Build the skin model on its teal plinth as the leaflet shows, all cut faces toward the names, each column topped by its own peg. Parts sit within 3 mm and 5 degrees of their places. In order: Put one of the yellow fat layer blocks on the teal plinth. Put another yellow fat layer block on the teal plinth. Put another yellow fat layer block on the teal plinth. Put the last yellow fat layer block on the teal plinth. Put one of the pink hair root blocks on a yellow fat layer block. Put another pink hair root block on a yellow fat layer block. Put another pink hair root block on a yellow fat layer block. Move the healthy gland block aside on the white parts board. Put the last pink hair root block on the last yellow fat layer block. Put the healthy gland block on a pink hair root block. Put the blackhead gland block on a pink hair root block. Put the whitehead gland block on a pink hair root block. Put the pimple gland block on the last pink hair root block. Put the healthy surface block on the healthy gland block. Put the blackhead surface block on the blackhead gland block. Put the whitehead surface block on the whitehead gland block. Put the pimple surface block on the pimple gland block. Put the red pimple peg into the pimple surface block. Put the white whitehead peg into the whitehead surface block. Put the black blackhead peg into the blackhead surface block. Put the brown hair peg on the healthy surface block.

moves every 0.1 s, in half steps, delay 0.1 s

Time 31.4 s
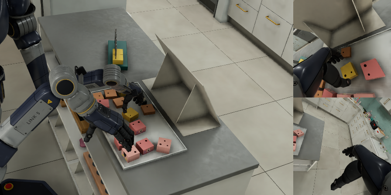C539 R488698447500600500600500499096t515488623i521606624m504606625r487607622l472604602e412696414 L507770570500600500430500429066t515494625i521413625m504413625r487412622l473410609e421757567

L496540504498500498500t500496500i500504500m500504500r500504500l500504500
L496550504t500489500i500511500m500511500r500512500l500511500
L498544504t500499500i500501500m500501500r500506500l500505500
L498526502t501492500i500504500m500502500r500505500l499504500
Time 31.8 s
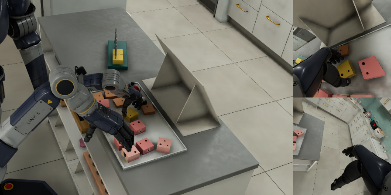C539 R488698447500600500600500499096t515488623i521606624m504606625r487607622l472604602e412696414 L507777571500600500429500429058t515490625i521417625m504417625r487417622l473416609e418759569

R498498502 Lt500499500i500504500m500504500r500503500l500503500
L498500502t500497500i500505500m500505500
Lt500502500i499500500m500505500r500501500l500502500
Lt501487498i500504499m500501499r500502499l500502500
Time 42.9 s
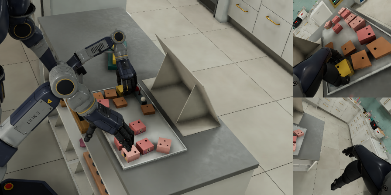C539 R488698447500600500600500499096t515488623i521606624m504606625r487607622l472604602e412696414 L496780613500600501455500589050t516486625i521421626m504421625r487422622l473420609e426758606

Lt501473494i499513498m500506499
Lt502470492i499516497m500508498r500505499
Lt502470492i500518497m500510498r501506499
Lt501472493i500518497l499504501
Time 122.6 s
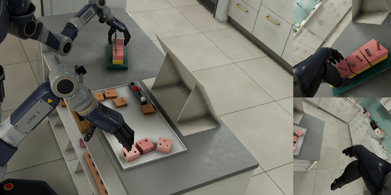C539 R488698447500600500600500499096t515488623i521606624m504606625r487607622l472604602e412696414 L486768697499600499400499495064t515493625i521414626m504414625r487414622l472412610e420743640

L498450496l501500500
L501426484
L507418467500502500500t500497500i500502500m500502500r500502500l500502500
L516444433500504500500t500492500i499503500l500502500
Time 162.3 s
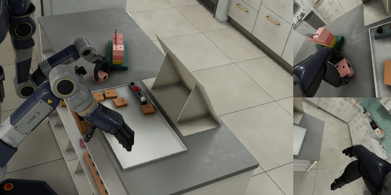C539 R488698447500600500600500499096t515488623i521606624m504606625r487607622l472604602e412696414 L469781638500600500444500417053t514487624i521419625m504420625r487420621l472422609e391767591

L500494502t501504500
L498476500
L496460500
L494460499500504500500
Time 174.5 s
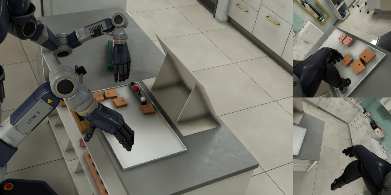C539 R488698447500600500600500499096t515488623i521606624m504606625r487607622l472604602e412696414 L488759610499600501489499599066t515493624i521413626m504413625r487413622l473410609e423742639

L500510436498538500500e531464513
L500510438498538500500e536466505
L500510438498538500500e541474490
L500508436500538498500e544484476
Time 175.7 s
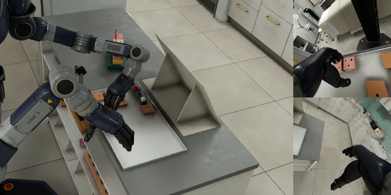C539 R488698447500600500600500499096t515488623i521606624m504606625r487607622l472604602e412696414 L489766567499600500569500572066t515493624i521413626m504413625r487413622l473410609e449729625

L499510442500536498500e540476441
L499508448500532500500e533476445
L497504462498524500500
L497500484
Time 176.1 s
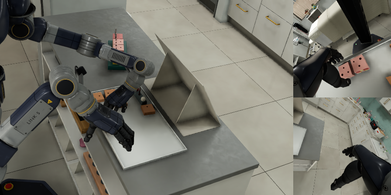C539 R488698447500600500600500499096t515488623i521606624m504606625r487607622l472604602e411696414 L490768554500600501586500552066t515493624i521413626m504413625r487413622l473410609e457724612

hold
hold
L498500502500500500500
hold
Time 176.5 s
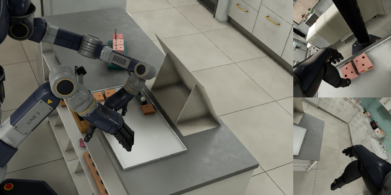C539 R488698447500600500600500499096t515488623i521606624m504606625r487607622l472604602e412696414 L490768552500600500588500547066t515493624i521413626m504413625r487413622l473410609e458724610

hold
L498512504
L498526504
L498536504
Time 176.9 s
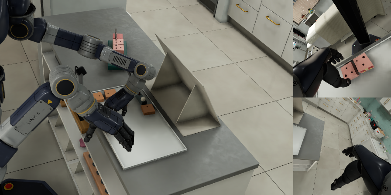C539 R488698447500600500600500499096t515488623i521606624m504606625r487607622l472604602e411696414 L490769552500600500588500547066t515493624i521413626m504413625r487413622l473410609e458724610

L498538502t500496500i500503500m500504500r500504500l500503500
L498534502t500489500i500511500m500511500r500511500l500511500
L498528502i500511500
L498516502t501493500i500503500m500502500r500505500l500504500
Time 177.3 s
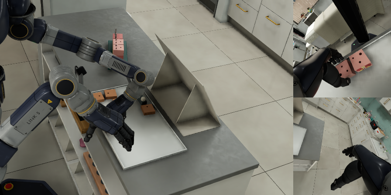C539 R488698447500600500600500499096t515488623i521606624m504606625r487607622l472604602e412696414 L490777552500600500588500547057t515489624i521417626m504418626r487417622l473416610e457727609

Lt501483497i500506499m501503499r500502500l500502500
Lt502471493i500512498m501506498r501504499
Lt502470493i500514498m500508498r501505499
Lt501470493i499518497m500511498l500503500
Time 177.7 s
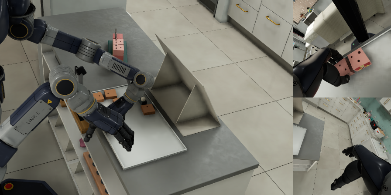C539 R488698447500600500600500499096t515488623i521606624m504606625r487607622l472604602e412696414 L490779552500600500588500547048t516483624i521421626m504421625r487422622l473421609e456728608

Lt501473493i499517497l500503500
L498496502t500478495i500513498m500509498r500504499
L498480502t500481497i500510499m500507499
L498458504t499484497i500509499r500503500
L499444516500494498500t499486498i500507499m501506499r500502500e504480522
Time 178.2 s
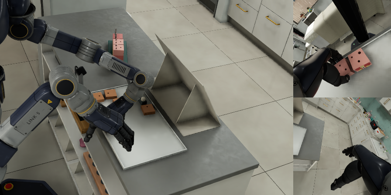C539 R488698447500600500600500499096t515488623i521606624m504606625r487607622l472604602e412696414 L490778552500600501588500547047t516483624i521421625m504422625r487422621l473425609e457728608

L497442530500488498500t499487498i500506499m501505499e499480536
L496456546498478500500t499488498e489482555
L497470556498468500500t499488498e478490564
L496480564500462500500t499487498m500505499e468502565
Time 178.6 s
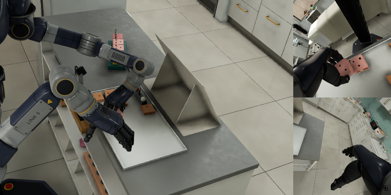C539 R488698447500600500600500499096t515488623i521606624m504606625r487607622l472604602e411696414 L490767558501600500584499555048t515484625i521421625m504422626r487422622l473425609e456724617

L494482568500462502500t499485498i500507500
L496484570500464502500t499483497i500508499m500506499
L496484570500464500500
L496484570500462500500t500484497
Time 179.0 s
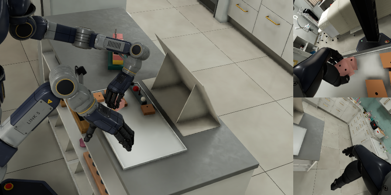C539 R488698447500600500600500499096t515488623i521606624m504606625r487607622l472604602e411696414 L489763572500600500565500576048t515484624i521422626m504422626r487422622l473425609e447726630

L496484570500462500500
L496484570500464500500e454502542
L496484568500464500500e454500540
L496484568500464500500
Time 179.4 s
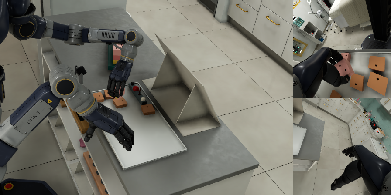C539 R488698447500600500600500499096t515488623i521606624m504606625r487607622l472604602e411696414 L489760587500600500541500591047t515484624i521422625m504422626r487422622l473425609e436728640

L496486568500462500500
L496484570502462500500
L496484570502464500500
L496484568500464500500e460498522
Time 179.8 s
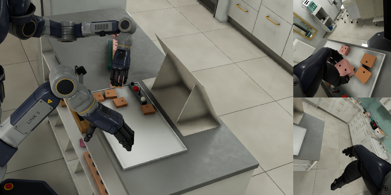C539 R488698447500600500600500499096t515488623i521606624m504606625r487607622l472604602e412696414 L488757602500600500514500599047t515484624i521422625m504422626r487422622l473425609e426729647

L498484568500462500500e460496522
L498484568500462500500e462496519
L496484568500464500500
L496484568500464500500
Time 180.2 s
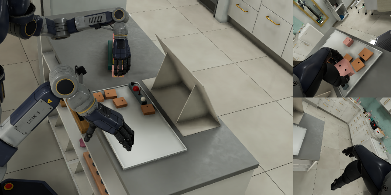C539 R488698447500600500600500499096t515488623i521606624m504606625r487607622l472604602e412696414 L488754615500600500489500599047t515484624i521422625m504422626r487422622l473425609e417729652

L496484568502462500500
L496484568502462500500
L496484568500464498500e471492513
L496484568500464498500
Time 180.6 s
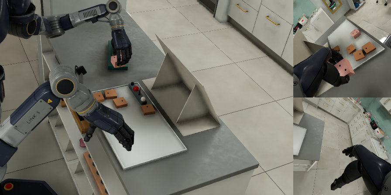C539 R488698447500600500600500499096t515488623i521606624m504606625r487607622l472604602e412696414 L488751632500600501458499591047t515484624i521422625m504422626r487422622l473425609e410729654

L496484568500464500500
L496488568500464500500
L496490570502462500500
L496492568502462500500
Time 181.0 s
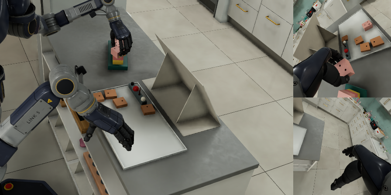C539 R488698447500600500600500499096t515488623i521606624m504606625r487607622l472604602e412696414 L487748647500600500435500576047t515484624i521422625m504422626r487422622l473425609e405728656

L496492570500462500500
L496496568500464500500
L498496568500464498500
L496496568502464498500
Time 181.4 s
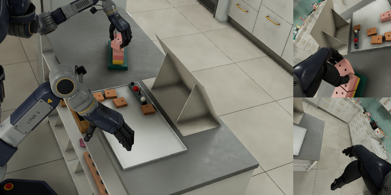C539 R488698447500600500600500499096t515488623i521606624m504606625r487607622l472604602e412696414 L487747662499600500416499555047t515484624i521422625m504422626r487422622l473425609e401727657

L496496570502462500500
L496496570500462500500
L496496568500464500500t501484497r501503500
L496496570502464500500
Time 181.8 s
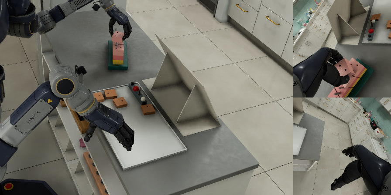C539 R488698447500600500600500499096t515488623i521606624m504606625r487607622l472604602e412696414 L487746677500600500404500529047t515484624i521422625m504422626r487422622l473425609e399726658

L495498572502464500500e497484508
L496504564500466500500e497486506
L497508552500468498500t501483497e498496502
L497512530502480498500
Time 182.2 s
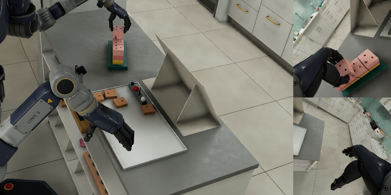C539 R488698447500600500600500499096t515488623i521606624m504606625r487607622l472604602e412696414 L486747693499600499400499502047t515484624i521422625m504422626r488422622l473425609e399723660

L497514510
hold
L498500500
L498498500500500500500
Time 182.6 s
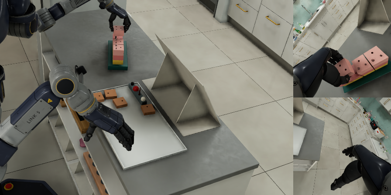C539 R488698448500600500600500499096t515488623i521606624m504606625r487607622l472604602e412696414 L486749697500600500400500493047t516484624i521422625m504422626r488422622l473425609e399724659

hold
L498498498
L498502498500504500500
L498508496500508500500
L498512496
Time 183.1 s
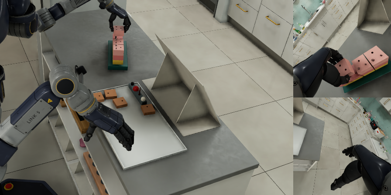C539 R488698447500600500600500499096t515488623i521606624m504606625r487607622l472604602e412696414 L486750697500600500400500494047t516484624i521422625m504422626r488422622l473425609e399724659

L498518498t499483497r500503499
L496534500500502500500
L496546500
L498540500
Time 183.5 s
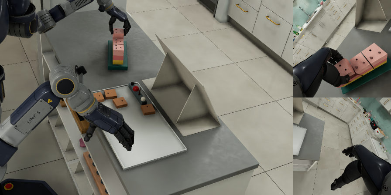C539 R488698447500600500600500499096t515488623i521606624m504606625r487607622l472604602e412696414 L486753697500600500400500497047t516484624i521422625m504422626r488423622l473425609e399726658

L498526498
hold
L498500498
hold
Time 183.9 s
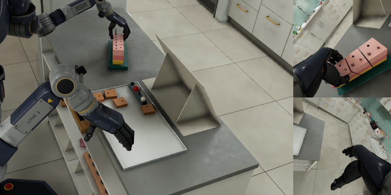C539 R488698447500600500600500499096t515488623i521606624m504606625r487607622l472604602e412696414 L486761697500600500400500498047t515484624i521422625m504422626r488423621l473425609e399729657

hold
Lt500492499i500504500m500503499r500501500
L498498500t501500500i500500501m500501500r500501500
Lt500501500i500498500m500498500r500498500l500498500
L498496500t500502500i500497500m500497500r500497500l500497500
Lt499503500i500496499m500496500r500495500l500495500
L498494500t499508500i500493500m500493500r500492500l500489500
Li500495500l501492500
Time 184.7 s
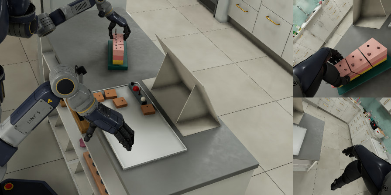C539 R488698447500600500600500499096t515488623i521606624m504606625r487607622l472604602e412696414 L486761697500600500400500498054t516487624i521418625m504419625r487419622l473422609e399729657

L498492498t500504500
L498474496l500498500
L499456488i500499500m500499500r500499500l500499500e495482510
L502456454500496500500l500498500
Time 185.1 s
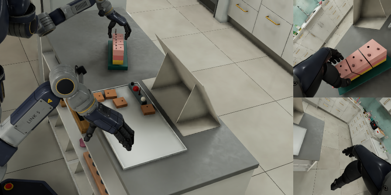C539 R488698447500600500600500499096t515488623i521606624m504606625r487607622l472604602e412696414 L486758696500600500400500498065t515493624i521414626m504413626r487413622l473413609e399728657

L505470418500492500500l500498500
L507486398500490500500
L508496392500492500500e488530483
L508500390500492500500e491526483
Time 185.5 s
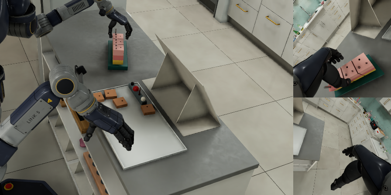C539 R488698447500600500600500499096t515488623i521606624m504606625r487607622l472604602e412696414 L487752682500600500400500493066t515493624i521413626m504413625r487412622l473411609e396731656

L506500392500490500500
L506502392498490500500
L504504392498490500500
L502508392500490502500e516522483
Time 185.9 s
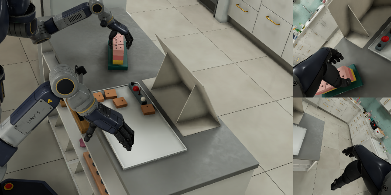C539 R488698447500600500600500499096t515488623i521606624m504606625r487607622l472604602e412696414 L489752658500600500401500486066t515493624i521413626m504413625r487412622l473412610e395737651

L500514392500490502500e518520482
L498518393498490500500e522524478
L496518393498490500500e526524476
L496518395500490500500e532522475
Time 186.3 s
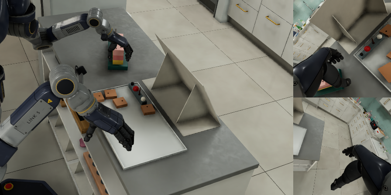C539 R488698447500600500600500499096t515488623i521606624m504606625r487607622l472604602e412696414 L490755634500600500402500478066t515493624i521413626m504413625r487412622l473412610e399743647

L494518395500492500500e537520471
L492520395500492500500e543518470
L492520395500490500500e549516468
L492520395500490500500e553512465
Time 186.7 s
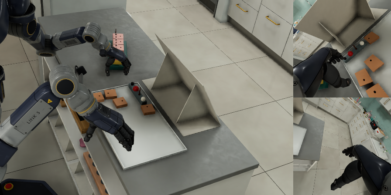C539 R488698447500600500600500499096t515488623i521606624m504606625r487607622l472604602e412696414 L488759611500600500404500471066t515493624i521413626m504413625r487412622l473412610e406747641

L490520395500492500500e556510461
L488520394500492500500e558510455
L485520396498490500500e561508449
L485518396498490500500e561506443
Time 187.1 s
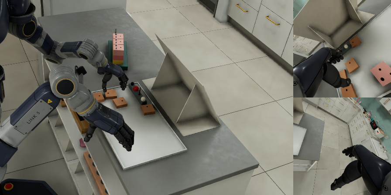C539 R488698447500600500600500499096t515488623i521606624m504606625r487607622l472604602e412696414 L486764588500600501407500464066t515493624i521413626m504413625r487412622l473412610e418750632

L485518400500492500500e560504439
L487516419500494500500e547502444
L489512441500494500500e532500459
L493506469
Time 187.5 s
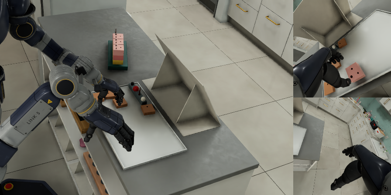C539 R488698447500600500600500499096t515488623i521606624m504606625r487607622l472604602e412696414 L484768567500600501409500458066t515493624i521413626m504413625r487412622l473412610e430751620

hold
hold
hold
L500512504498500500500
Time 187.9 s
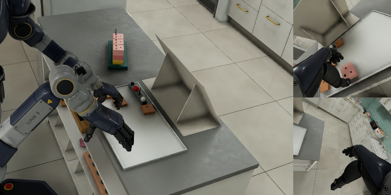C539 R488698447500600500600500499096t515488623i521606624m504606625r487607622l472604602e412696414 L483769563500600501410500457066t515493624i521413626m504413625r487412622l473412610e432751617

L499524506
L497534506
L498538504t500495500i500504500m500504500r500504500l499501500
L498536504t500489500i500511500m500511500r500511500l499509500
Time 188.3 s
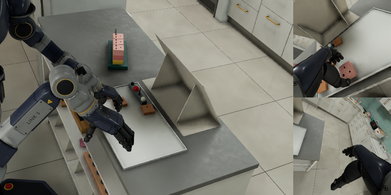C539 R488698447500600500600500499096t515488623i521606624m504606625r487607622l472604602e412696414 L483773563500600500410500457066t515493624i521413626m504413625r487412622l473412610e428753617

L498528502498500500500t500492500i500504500m500502500r500506500l499504499
L498516502t500498500i500501500m500502500l500497499
Lt500499500i500502500m500501500r500505500l500501499
Lt501487498i499509499m500506499r500504500l500505500
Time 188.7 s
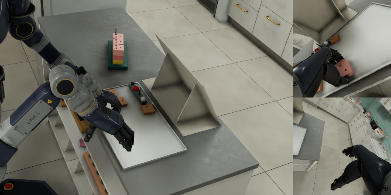C539 R488698447500600500600500499096t515488623i521606624m504606625r487607622l472604602e412696414 L483779564500600499410499457052t515486624i521419626m504419626r487420622l472419610e424755618

Lt501475495i499515498m500509498
Lt502469493i499517497m500509498r500505499l500504500
Lt501471493i500516497
L500496502t501473493i500517497m500509498l500504500
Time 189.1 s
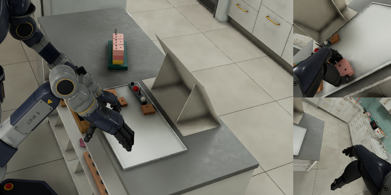C539 R488698447500600500600500499096t515488623i521606624m504606625r487607622l472604602e412696414 L483780564500600499410499457047t516483624i521422625m504422625r487422622l472422610e424755618

L500480504t500475494i500516497
L499462512t500478496i500514498m500508499r501504500e519486508
L502456540500504500500t500481496i500512498m501507499r501503500e506484527
L506458571500506500500t499483497i500510499m501505499e482488545
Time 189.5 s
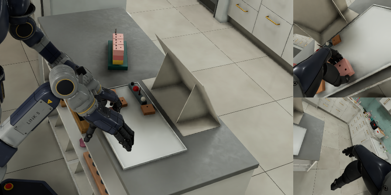C539 R488698447500600500600500499096t515488623i521606624m504606625r487607622l472604602e412696414 L483777564500600499410500457047t516483624i521422625m504422625r487423621l472426610e426754618

L508462591500508500500t499487498i500508499m500504499e465490551
L509464597500508500500t499488498e459488554
L507468599500508500500t499488498i500507499r500502499e455488550
L507468599500506500500t499487498e454486546
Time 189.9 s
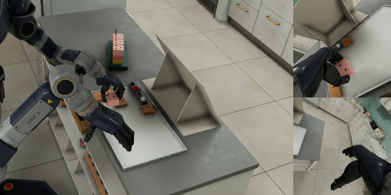C539 R488698447500600500600500499096t515488623i521606624m504606625r487607622l472604602e412696414 L486767582500600499408499462048t516484624i521422625m504422625r488423622l472426610e419751629

L507468599500506500500t499485498i500508499e456484542
L507468599500508500500t500483497i500509499r500502500e458482540
L505470601500508500500m501505499e460482539
L503468601500506498500e463480535
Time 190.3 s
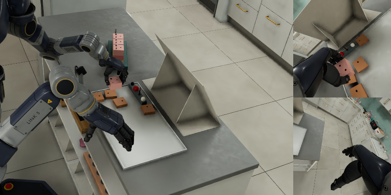C539 R488698447500600500600500499096t515488623i521606624m504606625r487607622l472604602e412696414 L487761603499600499406499467048t515485624i521422625m504422625r487423621l472426610e409748639

L503468601500506498500e467478531
L501468600502508500500e471474529
L501470600502508500500e475472528
L501470599500506500500e479472528
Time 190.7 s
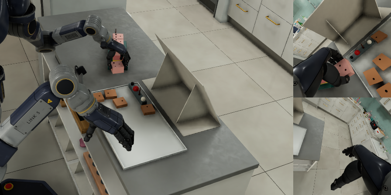C539 R488698447500600500600500499096t515488623i521606624m504606625r487607622l472604602e412696414 L489754625500600500404499472047t515484624i521422625m505422625r487422622l472426610e402743646

L501472600500506500500e484472527
L499476600500508498500e486472523
L499480602500508498500e486474521
L497486602500506500500e490474519
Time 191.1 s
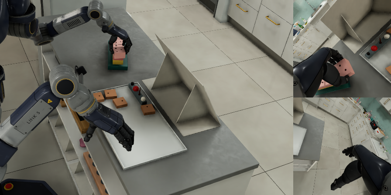C539 R488698447500600500600500499096t515488623i521606624m504606625r487607622l472604602e412696414 L489749645499600500403499477047t515484624i521422625m505422625r487422622l472426610e397737651

L495492602500506500500e494474518
L493494602500508498500
L491496604502508498500
L491496602502508500500
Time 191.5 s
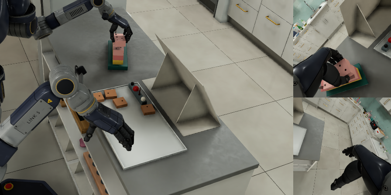C539 R488698447500600500600500499096t515488623i521606624m504606625r487607622l472604602e412696414 L489747670500600499401499484047t515484624i521422625m505422625r487422622l472426610e396732655

L491496600500506500500
L491496598500506500500e516458520
L489498595502506498500
L488498589502506498500
